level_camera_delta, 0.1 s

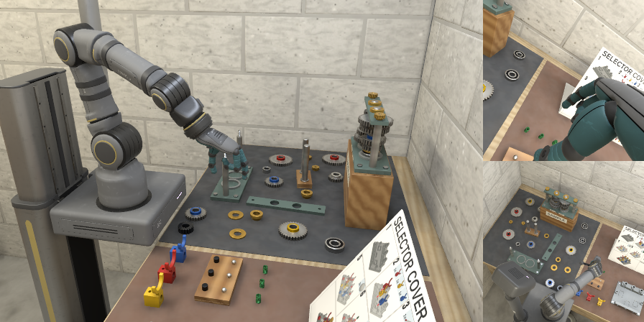R -28 396 816, 8 98 18, 92 0 -40, 43, tips 13 2 104, 13 77 105, 5 37 62. Base. Camera 1478, 0 41 91, 100 0 0

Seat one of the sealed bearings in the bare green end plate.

R550535535507508496501t500500500i500500500m500500500 B500500500
